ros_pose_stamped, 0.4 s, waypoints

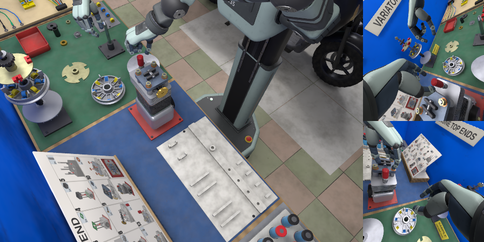R 535 -201 303, -22 26 -94, 76 64 0, 14, tips 12 21 104, 13 58 105, 5 37 62, -9 34 55. L 476 -60 296, 3 -4 -100, -86 50 -5, 20, tips 12 -16 105, 13 -61 105, 5 -36 62, -8 -34 55. Base. Camera 723 452 880, -31 -37 -88, -80 59 4
right_pose: {position: {x: 0.5351, y: -0.2015, z: 0.3031}, orientation: {x: -0.415, y: -0.893, z: -0.075, w: 0.157}}
right_gripper: {position: 0.0140}
right_thumb: {thumb_x: 0.0120, thumb_y: 0.0210, thumb_z: 0.1043}
right_index: {index_x: 0.0131, index_y: 0.0584, index_z: 0.1050}
right_middle: {middle_x: 0.0053, middle_y: 0.0367, middle_z: 0.0624}
right_ring: {ring_x: -0.0087, ring_y: 0.0340, ring_z: 0.0550}
left_pose: {position: {x: 0.4762, y: -0.0602, z: 0.2959}, orientation: {x: -0.500, y: 0.866, z: -0.025, w: 0.004}}
left_gripper: {position: 0.0197}
left_thumb: {thumb_x: 0.0123, thumb_y: -0.0164, thumb_z: 0.1046}
left_index: {index_x: 0.0129, index_y: -0.0614, index_z: 0.1049}
left_middle: {middle_x: 0.0055, middle_y: -0.0361, middle_z: 0.0623}
left_ring: {ring_x: -0.0082, ring_y: -0.0341, ring_z: 0.0553}
base: {forward: 0.0000, left: 0.0000, turn_left: 0.000}

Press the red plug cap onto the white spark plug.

right_pose: {position: {x: 0.5359, y: -0.2009, z: 0.3028}, orientation: {x: -0.415, y: -0.893, z: -0.075, w: 0.157}}
right_gripper: {position: 0.0136}
right_thumb: {thumb_x: 0.0119, thumb_y: 0.0209, thumb_z: 0.1044}
right_index: {index_x: 0.0138, index_y: 0.0581, index_z: 0.1051}
right_middle: {middle_x: 0.0052, middle_y: 0.0369, middle_z: 0.0617}
right_ring: {ring_x: -0.0087, ring_y: 0.0338, ring_z: 0.0548}
left_pose: {position: {x: 0.4929, y: 0.0449, z: 0.3148}, orientation: {x: -0.504, y: 0.864, z: -0.009, w: 0.001}}
left_gripper: {position: 0.0198}
left_thumb: {thumb_x: 0.0123, thumb_y: -0.0160, thumb_z: 0.1046}
left_index: {index_x: 0.0128, index_y: -0.0614, index_z: 0.1049}
left_middle: {middle_x: 0.0055, middle_y: -0.0362, middle_z: 0.0625}
left_ring: {ring_x: -0.0080, ring_y: -0.0341, ring_z: 0.0549}
